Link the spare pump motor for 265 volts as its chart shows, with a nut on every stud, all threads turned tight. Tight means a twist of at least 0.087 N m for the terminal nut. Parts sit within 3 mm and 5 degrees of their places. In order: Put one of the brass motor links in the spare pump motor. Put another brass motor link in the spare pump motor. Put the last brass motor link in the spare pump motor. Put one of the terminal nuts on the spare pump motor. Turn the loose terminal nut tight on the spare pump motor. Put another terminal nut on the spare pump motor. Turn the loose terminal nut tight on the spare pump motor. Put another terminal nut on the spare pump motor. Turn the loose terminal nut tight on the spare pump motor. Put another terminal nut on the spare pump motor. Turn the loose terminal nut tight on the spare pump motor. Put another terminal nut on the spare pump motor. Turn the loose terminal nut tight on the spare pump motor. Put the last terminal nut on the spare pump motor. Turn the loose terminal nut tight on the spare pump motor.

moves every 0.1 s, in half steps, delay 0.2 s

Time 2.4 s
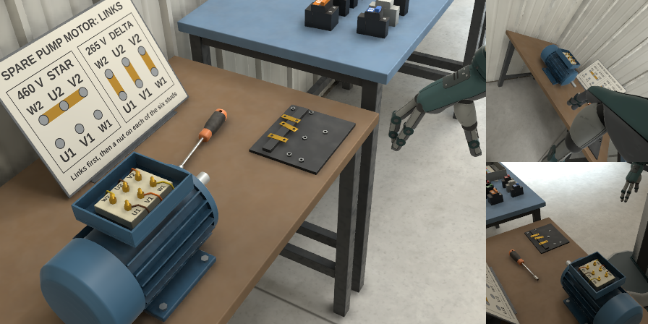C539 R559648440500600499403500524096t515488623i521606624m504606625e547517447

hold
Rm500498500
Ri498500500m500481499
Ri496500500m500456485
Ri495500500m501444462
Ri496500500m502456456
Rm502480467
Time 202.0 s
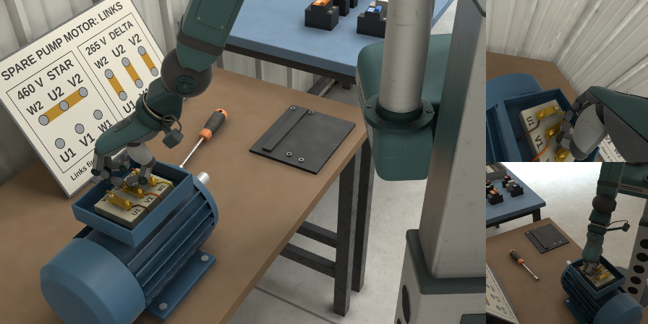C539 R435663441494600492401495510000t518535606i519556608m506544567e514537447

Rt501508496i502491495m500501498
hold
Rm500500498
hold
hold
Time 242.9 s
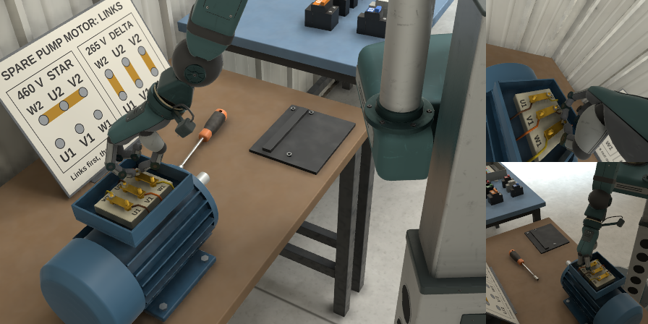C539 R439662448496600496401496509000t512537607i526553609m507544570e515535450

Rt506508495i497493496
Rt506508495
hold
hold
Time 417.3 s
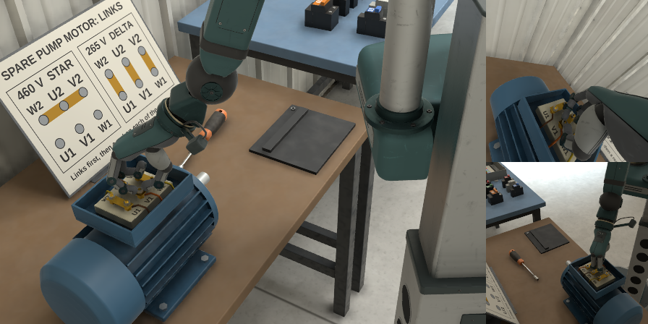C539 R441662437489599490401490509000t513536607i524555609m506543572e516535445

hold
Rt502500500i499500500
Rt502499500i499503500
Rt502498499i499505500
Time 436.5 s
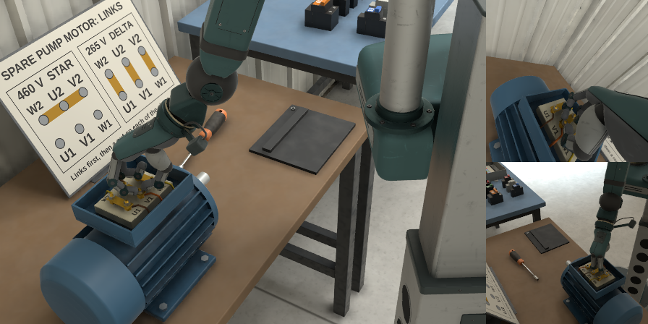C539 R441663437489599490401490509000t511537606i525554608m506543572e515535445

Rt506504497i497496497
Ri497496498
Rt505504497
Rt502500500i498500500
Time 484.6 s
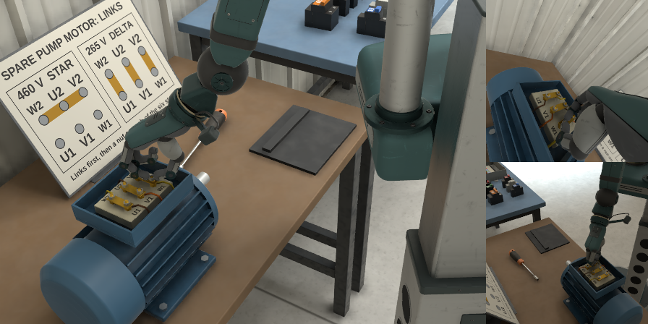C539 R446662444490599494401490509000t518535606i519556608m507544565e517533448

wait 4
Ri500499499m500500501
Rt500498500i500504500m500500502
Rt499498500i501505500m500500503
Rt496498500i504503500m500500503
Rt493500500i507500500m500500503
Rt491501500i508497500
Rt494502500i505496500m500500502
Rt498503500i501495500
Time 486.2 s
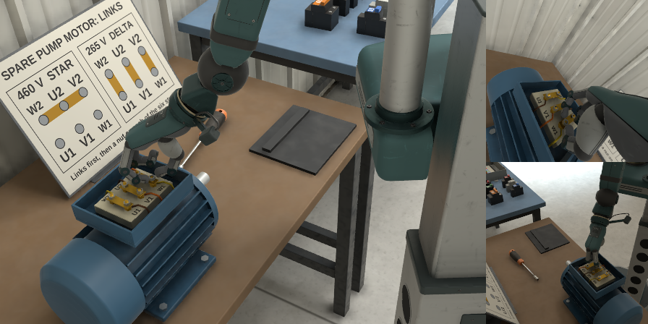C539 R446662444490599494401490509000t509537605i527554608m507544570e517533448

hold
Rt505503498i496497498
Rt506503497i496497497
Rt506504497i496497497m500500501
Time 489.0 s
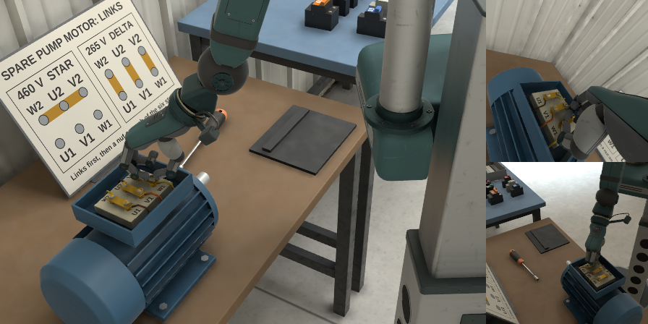C539 R446662444490599494401490509000t517536605i520556608m507544572e517533448

Rt502498500i499505500
Rt499498500i500504500
Rt495499500i504502500
Rt490500500i508499500
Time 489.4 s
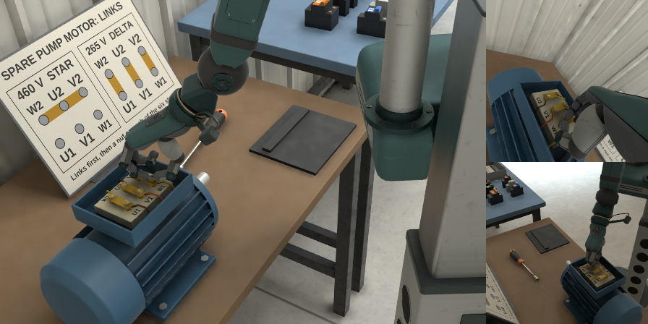C539 R446662444490599494401491509002t520534605i519558608m507544572e517533448

Rt489502500i509497500
Ri506496500
Rt499504500i501494499
Rt504506499i497493498
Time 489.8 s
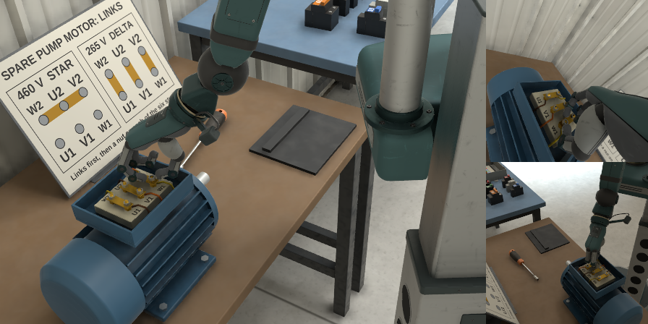C539 R446662444490599494401490509003t512534605i525559608m507544572e517533448

Rt505507499i495493498
Rt504504499
Rt504504498
Rt505503498i497497498
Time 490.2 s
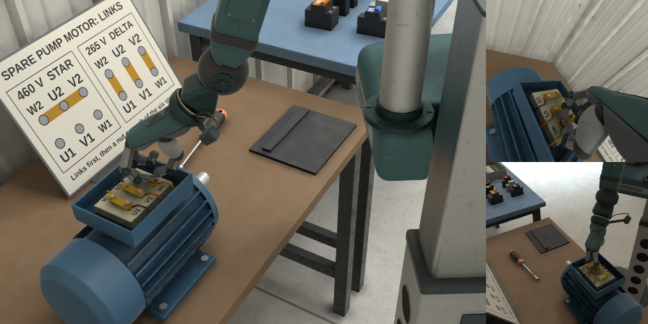C539 R446662444490599494401490509000t510537606i526553608m507544572e517533448

Rt506503497
Rt506504497i496497497
Rt506504497
Rt505504498i497496498
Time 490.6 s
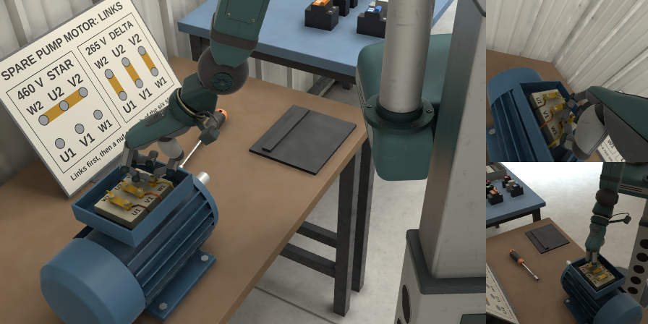C539 R446662444490599494401490509000t513536606i523555609m507544572e517533448

Rt505504498
hold
Rt502499500i499501500
Rt502498499i499504499
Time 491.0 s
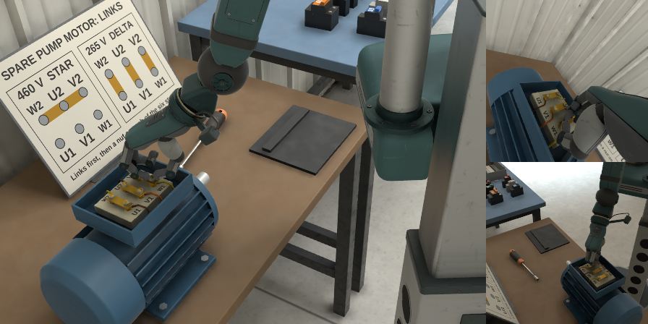C539 R446662444490599494401490509000t517535606i519556609m507544572e517533448

Rt501497499i499505499
Rt497498500i502504500
Rt492500500i506500500
Rt489502500i509497500
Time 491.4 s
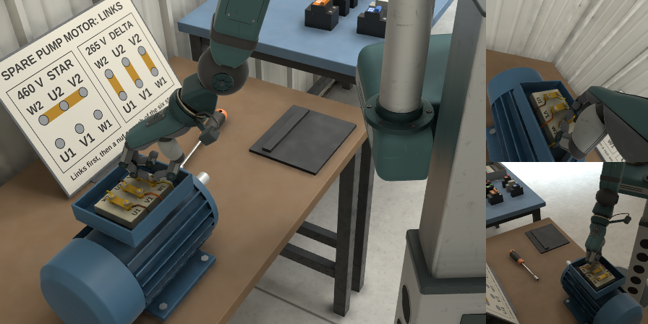C539 R446662444490599494401490509003t520534605i518559608m507544572e517533448

Ri507496500
Rt496503500i503495500
R500500500t502505500i499494499
Rt504507499i496493498
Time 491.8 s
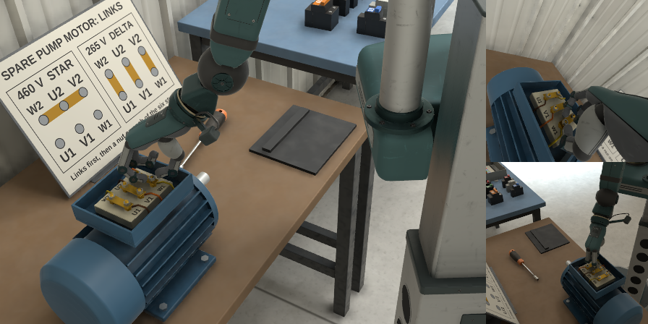C539 R446662444490599494401490509001t510535605i526558608m507544572e517533448

Rt505505499
hold
Rt505503498i497497498
Rt506503498
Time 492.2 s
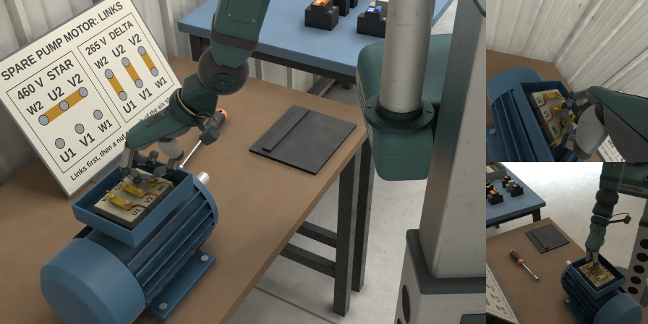C539 R446662444490599494401490509000t510537606i525554608m507544572e517533448

Ri496497498
Rt506504497i496497497
Rt506504497
hold
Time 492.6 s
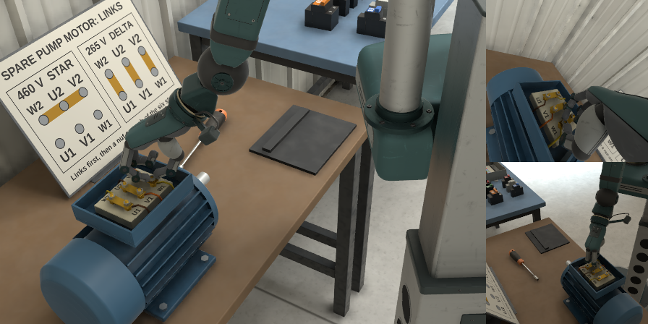C539 R446662444490599494401490509000t513536606i523555608m507544572e517533448

Rt504504498i499496498
Rt503499500i499500500
Rt503498500i499503500
Rt502497500i499505500
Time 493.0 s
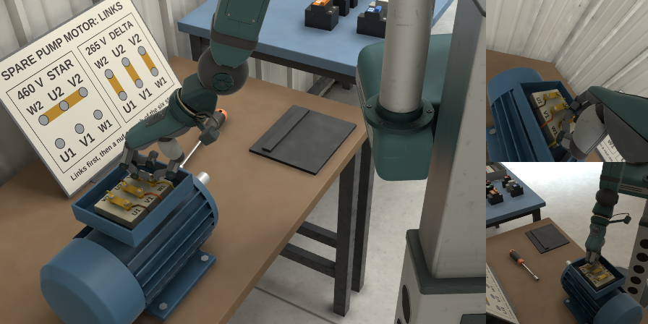C539 R446662444490599494401490509000t518535605i519556608m507544572e517533448

Rt499498500i501504500
Rt494499500i505502500
Rt490501500i509498500
Rt489502500i508496500
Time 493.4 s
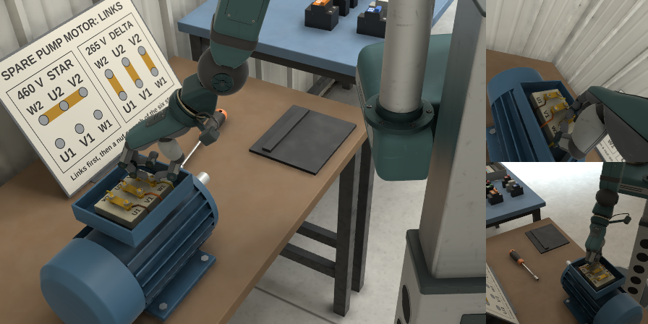C539 R446662444490599494401490509004t520533605i518560608m507544572e517533448

Rt493503500i504495499
Rt499505500i500494499
Rt504507499i497493498
Rt505507498i496494498
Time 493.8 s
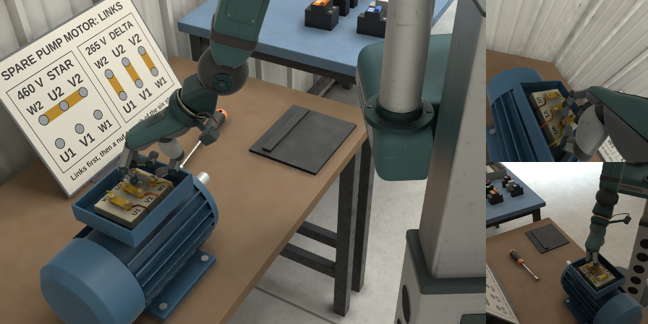C539 R446662444490599494401490509001t509534606i527557608m507544572e517533448

Rt505504499
hold
Rt506503498i497497498
Ri496497498
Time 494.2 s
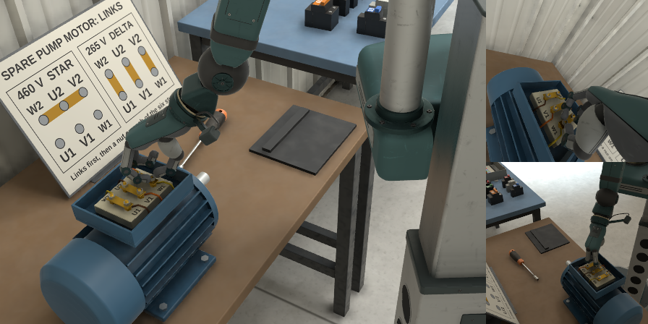C539 R446662444490599494401490509000t510537606i526553608m507544572e517533448

Rt507503497i496497497
Rt506504497i496497497
Rt506504497
Ri498496498
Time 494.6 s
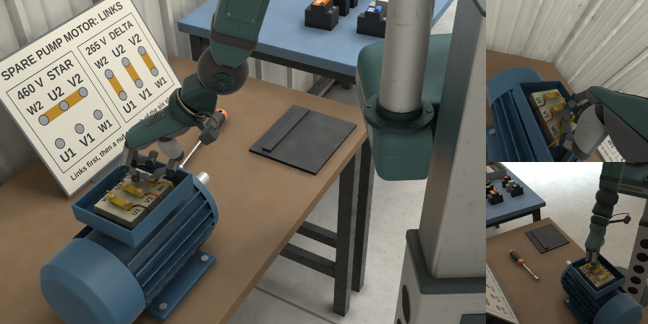C539 R446662444490599494401490509000t514536606i522555608m507544572e517533448

Rt504505498
Rt503499500i499502500
Rt502498500i499505500
hold
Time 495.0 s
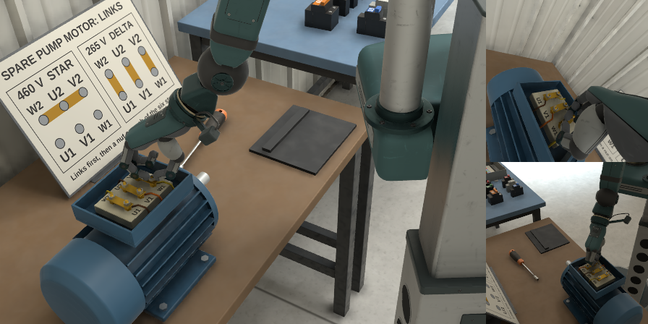C539 R446662444490599494401490509000t518535606i519556608m507544572e517533448

Rt496498500i503503500
Rt491500500i507499500
R500500500t489501500i510497500
Rt492502500i507496500
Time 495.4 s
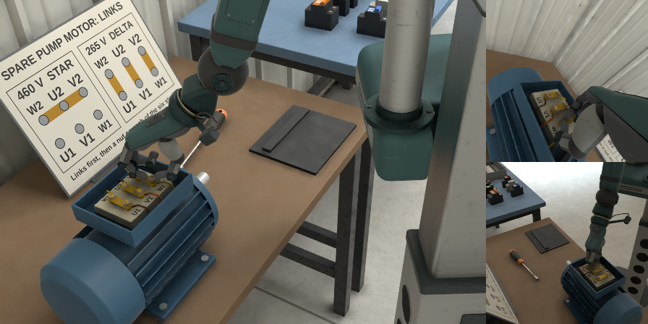C539 R446662444490599494401490509004t519534606i519561608m507544572e517533448

Rt497503500i502495499
Rt502506499i497493498
Rt504507499i495493498
Rt505505499
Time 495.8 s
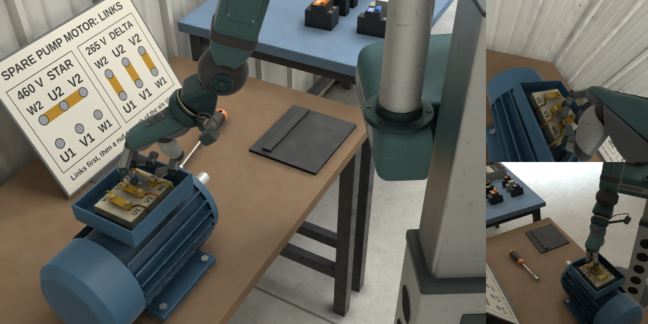C539 R446662444490599494401490509000t509535606i528557608m507544572e517533448

Rt505504499
Ri497497498
Rt506503497
Ri497497497
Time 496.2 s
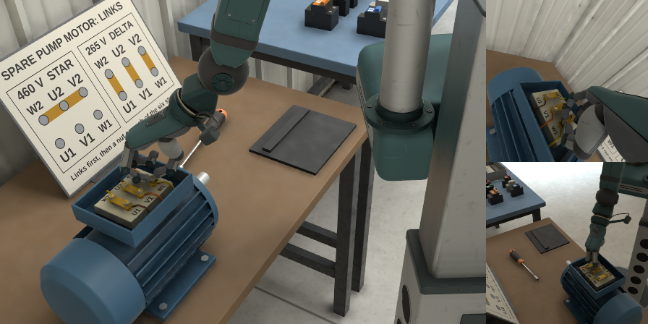C539 R446662444490599494401490509000t511537607i525554608m507544572e517533448

Rt506504497i497496497
Rt506504497i497496497
hold
Rt504505498i499496498
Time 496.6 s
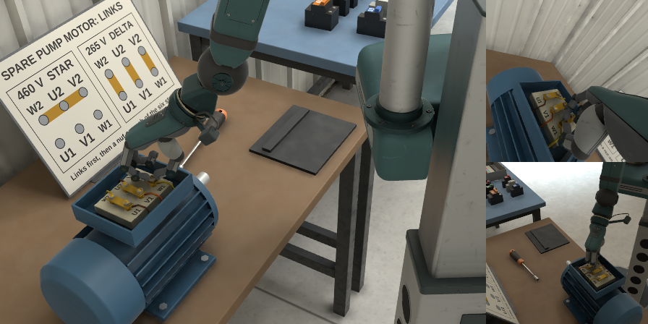C539 R446662444490599494401490509000t515536606i522555608m507544572e517533448

Rt502500500i499501500
Rt503498500i499504500
Ri499505500
Rt498498500i501504500
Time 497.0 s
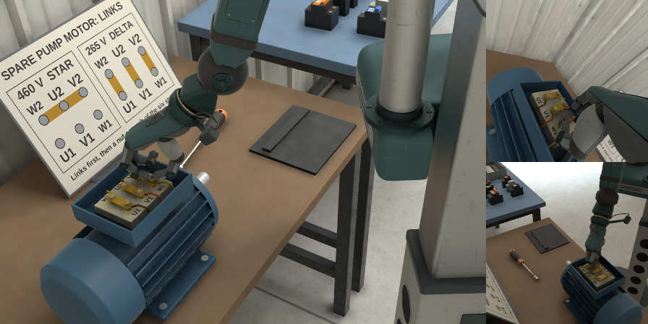C539 R446662444490599494401490509000t518535606i519556608m507544572e517533448

Rt493499500i506501500
Rt489501500i509498500
Rt490502500i508496500
Rt495503499i504495499
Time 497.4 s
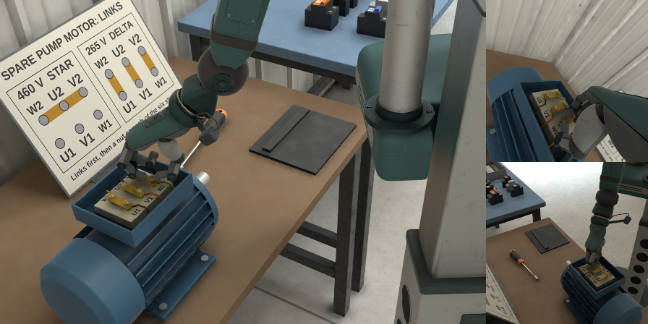C539 R446662444490599494401490509004t518533606i520561608m507544572e517533448

Rt500505499i499494499
Rt504507499i496493498
Rt505505499
hold
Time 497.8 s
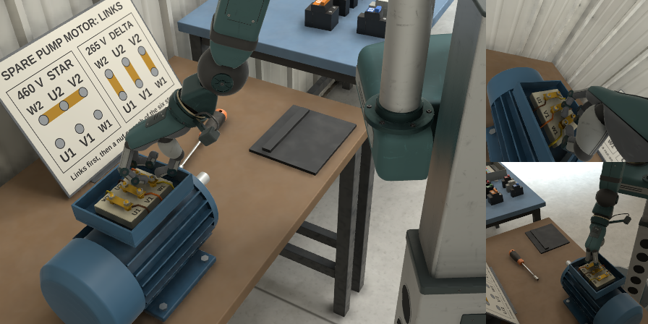C539 R446662444490599494401490509000t509536605i527555608m507544572e517533448

Rt505503499i497497498
Rt506503498
Rt506503498i496497498
Rt506504497i496497497
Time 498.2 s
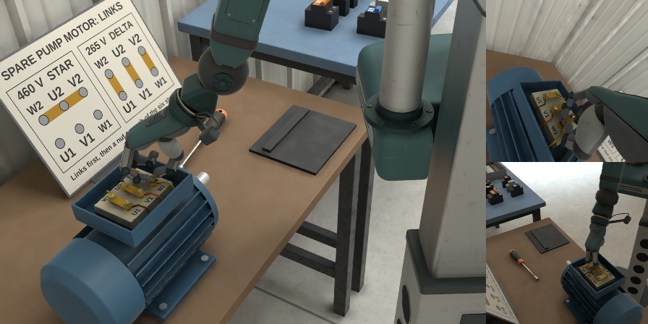C539 R446662444490599494401490509000t511537606i525554608m507544572e517533448

Rt506504497
Rt506504498i498496498
Ri499496498
Rt503499500i499500500
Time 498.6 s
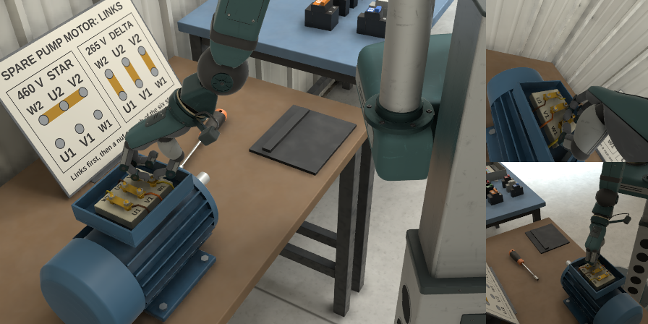C539 R446662444490599494401490509000t515536606i521556608m507544572e517533448

Ri498503500
Rt502498499i499505499
Rt500498500
Rt495498500i504502500
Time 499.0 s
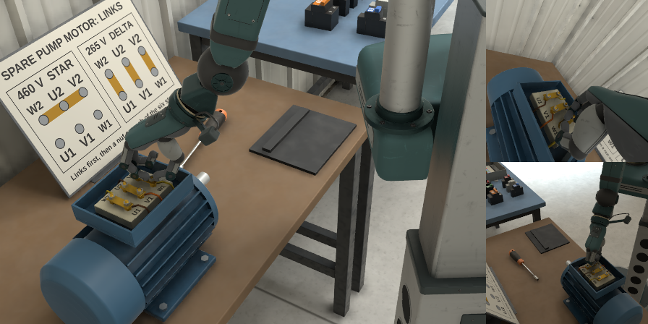C539 R446662444490599494401490509000t519535606i519556608m507544572e517533448

Rt490500500i508499500
Rt489502500i509496500
hold
Rt499504500i501494500
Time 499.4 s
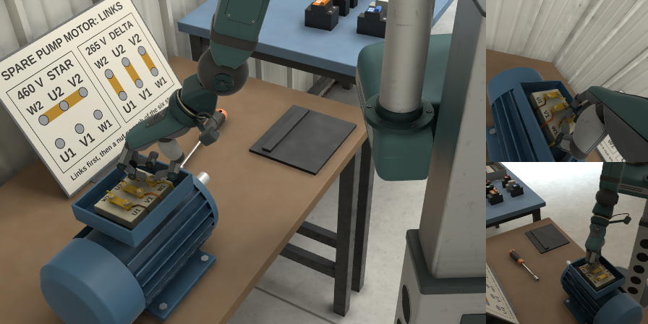C539 R446662444490599494401490509004t515533605i522560608m507544572e517533448

Rt503506499i497493499
Rt505507499i496493498
Rt505504499
Ri497497498
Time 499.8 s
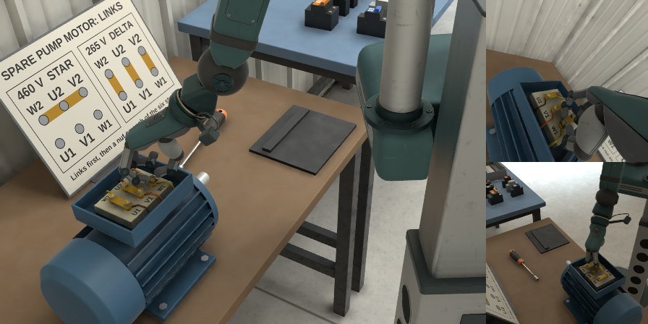C539 R446662444490599494401490509000t510537605i527554608m507544572e517533448

Rt505503498
Rt506503498i496497497
Rt506504497i496497497
Rt507504497i496497497
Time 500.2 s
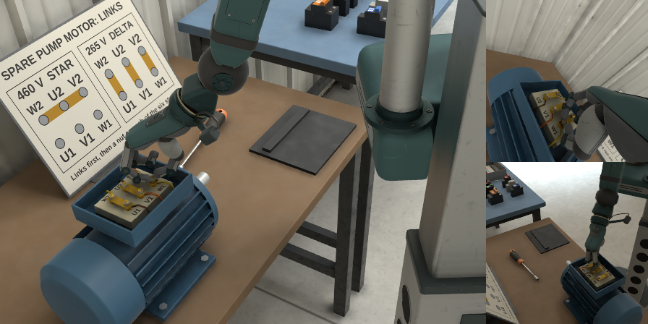C539 R446662444490599494401490509000t511536606i525554608m507544572e517533448

Ri497496498
Rt505505498i498496498
hold
Rt502499500i499501500
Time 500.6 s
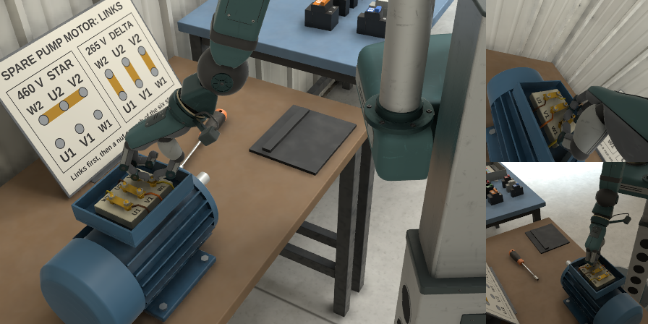C539 R446662444490599494401490509000t517536606i520556608m507544572e517533448

Rt502498499i499505499
hold
Rt497498500i502504500
Rt493500500i507500500
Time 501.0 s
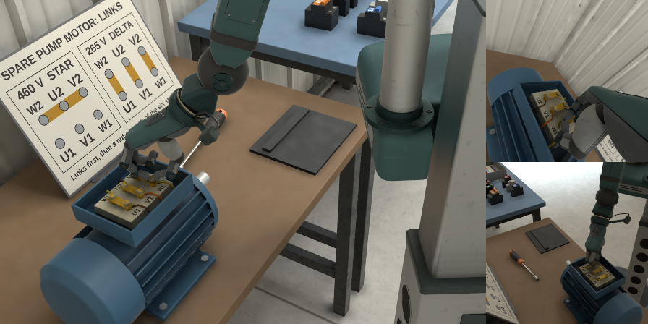C539 R446662444490599494401490509001t519535605i518557608m507544572e517533448

R500500500t489501500i509497500
Rt491502500i507496500
Rt496503500i503495499
Rt501505500i498494499
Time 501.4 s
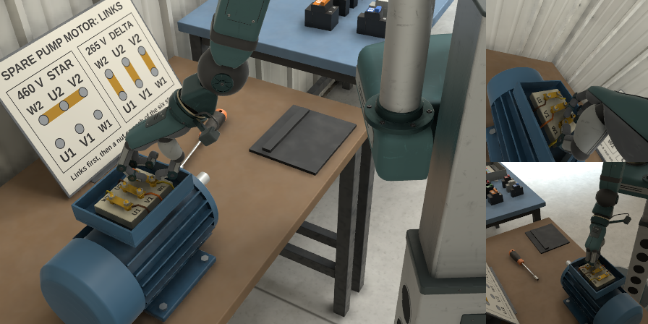C539 R446662444490599494401490509003t513534605i524560608m507544572e517533448

Rt504507499i496493498
Rt505505500
Rt505504499
Ri497497498
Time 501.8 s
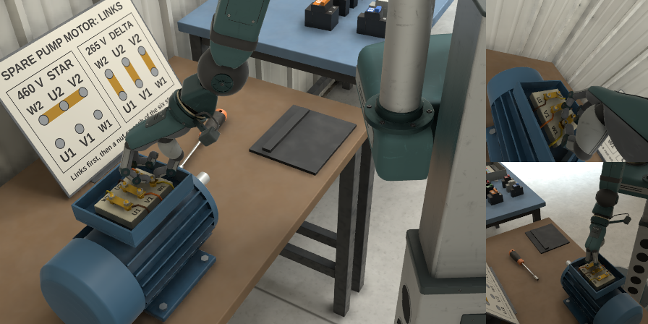C539 R446662444490599494401490509000t510537605i526554607m507544572e517533448

Rt506503498
Rt506503498i496497498
Rt507504497i496497497
Rt506504497
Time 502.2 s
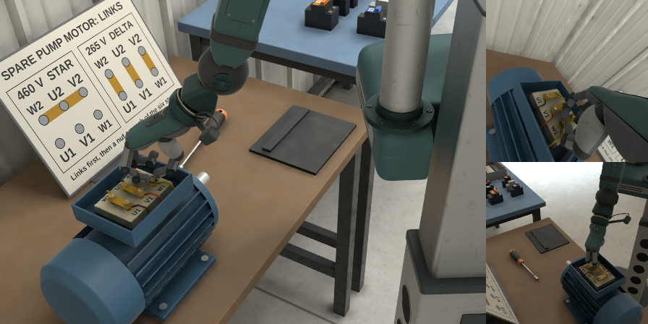C539 R446662444490599494401490509000t511537606i524554608m507544572e517533448

Rt506504497i498496498
hold
Rt503499500i499500500
Ri499503500
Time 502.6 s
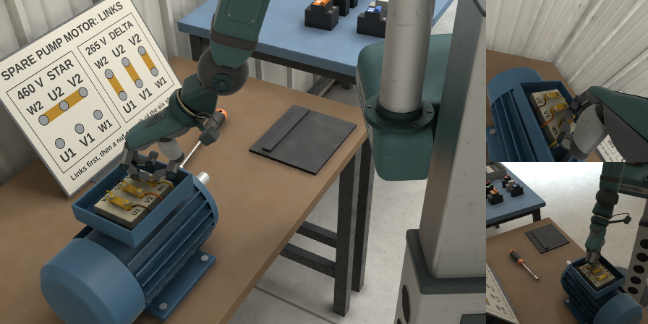C539 R446662444490599494401490509000t517535606i520556608m507544572e517533448

Rt502498500i499505500
Rt499498500i501504500
Rt494499500i505502500
Rt490501500i509498500
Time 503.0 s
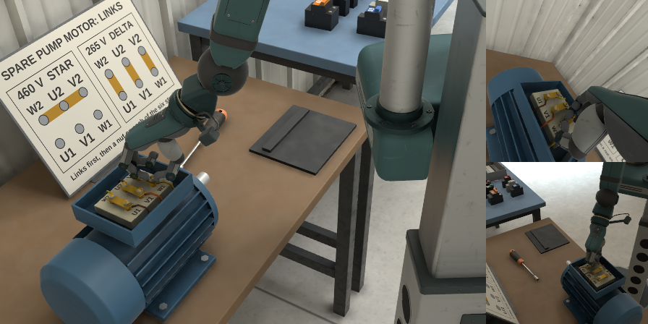C539 R446662444490599494401490509002t520534606i519558608m507544572e517533448

Rt489502500i508497500
Rt493502500i504496500
Rt499504499i499494498
Rt504506499i497493498
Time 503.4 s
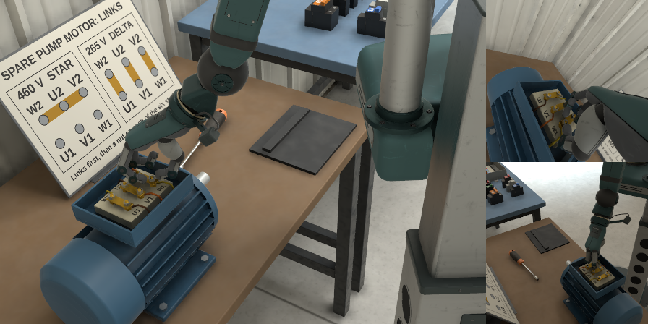C539 R446662444490599494401490509002t511534606i526559608m507544572e517533448

Rt505507499i496493498
Rt505504499i497496499
Ri497497498
Rt506503498i497497498
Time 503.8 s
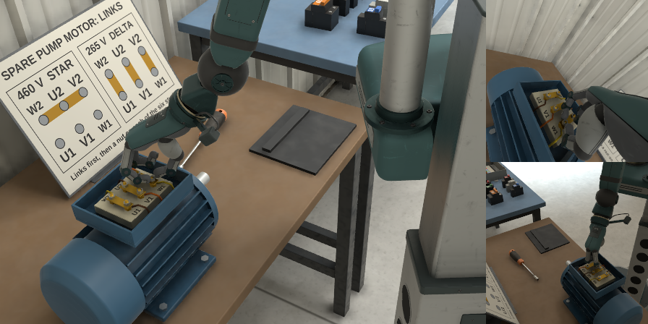C539 R446662444490599494401490509000t510537606i526553608m507544572e517533448

Rt506504498i496497498
Rt506504497i496497497
Rt506504497i496497497
Rt506504497
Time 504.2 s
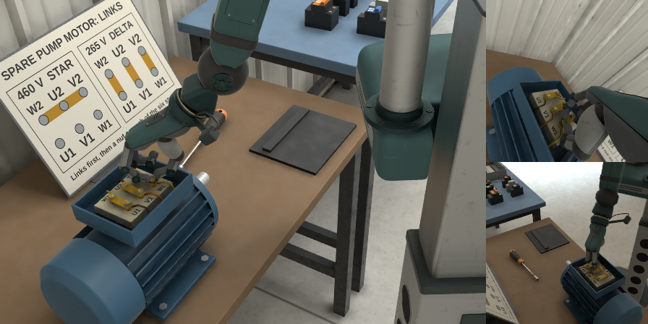C539 R446662444490599494401490509000t513536606i524554609m507544572e517533448

Ri499496498
Rt504505498
Rt502499500i499502500
Rt502498500i499505500
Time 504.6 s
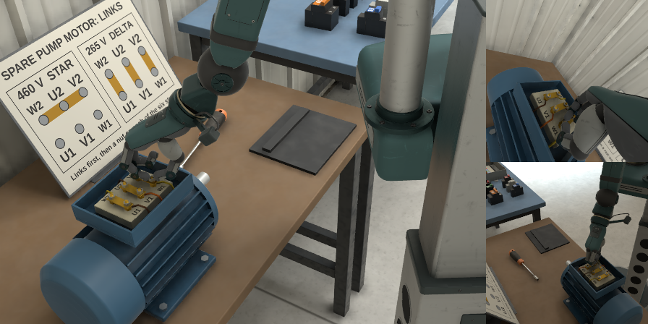C539 R446662444490599494401490509000t518535606i519556608m507544572e517533448

hold
Rt496498500i503503500
Rt492500500i508499500
Rt489501500i510497500
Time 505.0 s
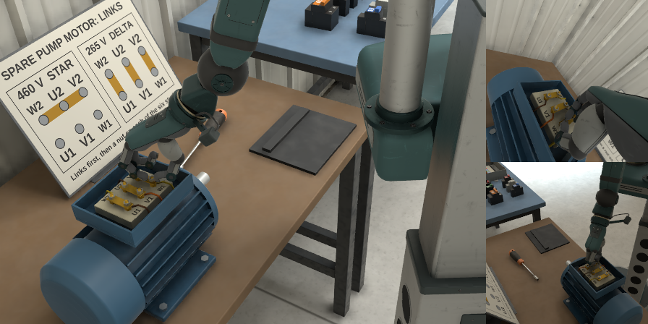C539 R446662444490599494401490509003t520534606i518560608m507544572e517533448

R500500500t492502500i507496500
Rt497504499i502495499
Rt502506499i497493498
Rt504507499i495493498
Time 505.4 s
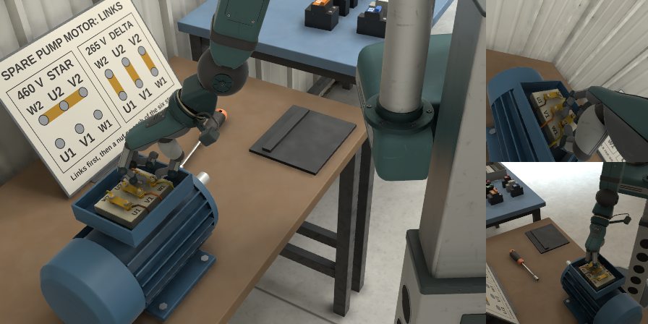C539 R446662444490599494401490509002t510534606i528558608m507544572e517533448

Rt505504499
hold
Rt505503498i497497498
Rt506504498
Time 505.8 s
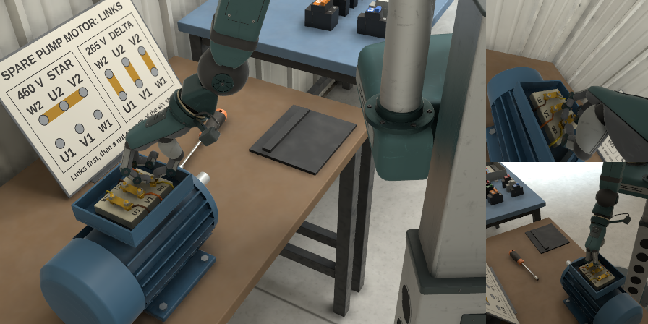C539 R446662444490599494401490509000t510537606i525554608m507544572e517533448

Rt506504498i496497498
Rt506504497
Rt506504497i497497497
Rt505505497
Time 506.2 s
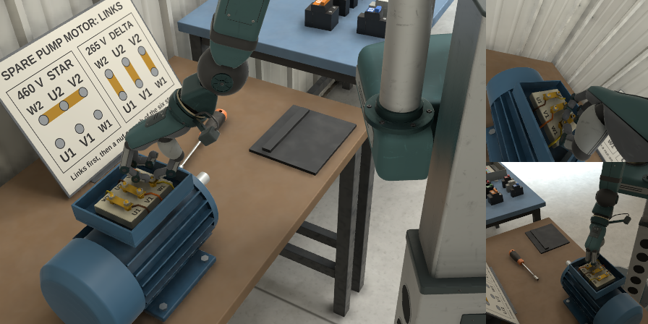C539 R446662444490599494401490509000t513536606i523555609m507544572e517533448

Rt505505498
Rt503499500i499501500
Rt503498500i499504500
Ri499505500
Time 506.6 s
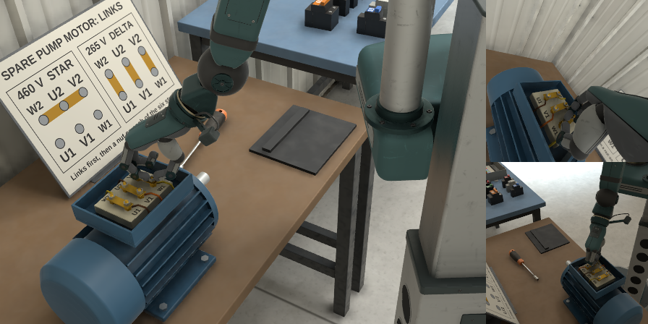C539 R446662444490599494401490509000t518535606i519556608m507544572e517533448

Rt497498500i501504500
Rt493499500i506501500
Rt489501500i509497500
Rt490502500i508496500
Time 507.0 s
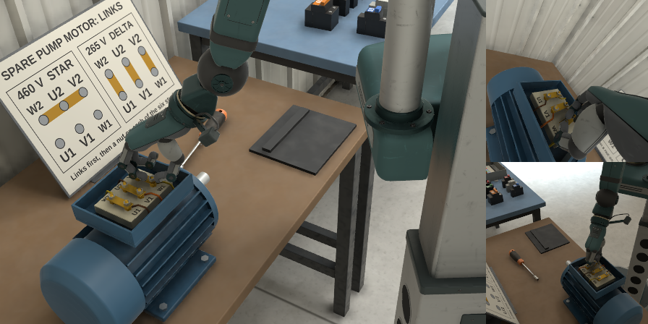C539 R446662444490599494401490509004t520534606i518560608m507544572e517533448

Rt495503500i504495500
Rt500505499i499494498
Rt504507499i496493498
Rt505505499i496494498
